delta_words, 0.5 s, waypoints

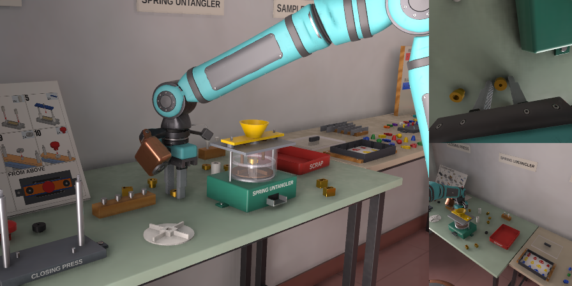R -87 382 1131, 0 100 0, 66 0 -75, 34. Camera 396, 0 23 97, 100 -2 0

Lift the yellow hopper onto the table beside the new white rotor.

R right 12 up 104 cw 20
